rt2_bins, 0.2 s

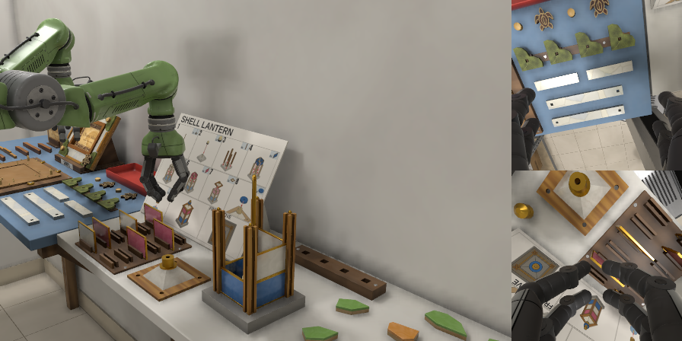R 509 3 147, 1 -4 -100, -85 53 -3, 11, tips 18 -14 146, 18 13 146, -18 14 147, -18 -14 147. L 359 402 224, 0 0 -100, 0 -100 0, 126, tips 18 74 147, 18 -74 147, -18 -74 147, -18 74 147. Base. Camera 158 -1080 561, 45 84 -30, 88 -47 1

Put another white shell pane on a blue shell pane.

0 119 145 119 129 129 159 232 128 128 128 128 128 128 128 128 128 128 128 128 128 128 128 128 128 128 0 128 128 128 128 128 128 128 128 128 128 128 128 128 128 128
